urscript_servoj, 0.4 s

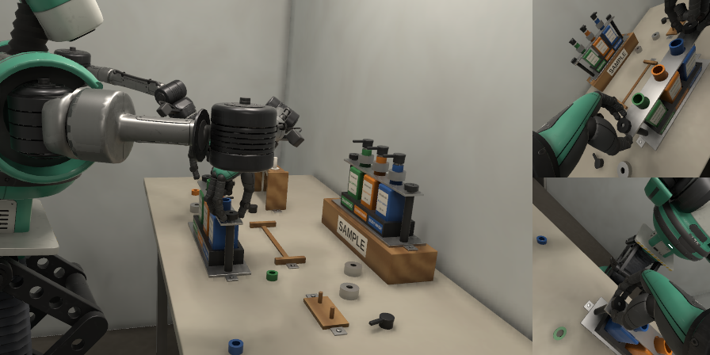R joints 98 40 -93 95 122 -106 -119, 401 -144 935, 0 0 -100, -100 4 0, 26, tips 15 26 125, 24 67 126, 7 68 126, -10 40 66, -21 39 59. L joints 108 64 -103 125 73 -51 30, 461 125 936, -1 1 -100, -79 61 1, 37, tips 15 -21 125, 24 -72 125, 7 -73 125, -10 -40 66, -22 -39 60. Torso joints 230. Base. Camera -45 -1045 1293, 48 83 -27, 87 -49 6
servoj([1.7159, 0.6963, -1.6199, 1.6584, 2.1288, -1.8573, -2.0693]) # right
rq_move(185) # right
set_thumb([0.015, 0.026, 0.125]) # right
set_index([0.024, 0.067, 0.126]) # right
set_middle([0.007, 0.068, 0.126]) # right
set_ring([-0.010, 0.040, 0.066]) # right
set_little([-0.021, 0.039, 0.059]) # right
servoj([1.8814, 1.1124, -1.7989, 2.1857, 1.2826, -0.8937, 0.5247]) # left
rq_move(157) # left
set_thumb([0.015, -0.021, 0.125]) # left
set_index([0.024, -0.072, 0.125]) # left
set_middle([0.007, -0.073, 0.125]) # left
set_ring([-0.010, -0.040, 0.066]) # left
set_little([-0.022, -0.039, 0.060]) # left
set_torso([0.230])
set_base([0.000, 0.000, 0.0000])

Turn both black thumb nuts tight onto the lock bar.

servoj([1.7160, 0.6932, -1.6209, 1.6652, 2.1176, -1.8609, -2.0765]) # right
rq_move(236) # right
set_thumb([0.016, 0.039, 0.121]) # right
set_index([0.023, 0.060, 0.124]) # right
set_middle([0.006, 0.061, 0.123]) # right
set_ring([-0.010, 0.040, 0.063]) # right
set_little([-0.020, 0.039, 0.057]) # right
servoj([1.8566, 1.0809, -1.7740, 2.2422, 1.0826, -1.0297, 0.9092]) # left
rq_move(201) # left
set_thumb([0.015, -0.030, 0.125]) # left
set_index([0.024, -0.062, 0.125]) # left
set_middle([0.007, -0.068, 0.125]) # left
set_little([-0.021, -0.039, 0.059]) # left
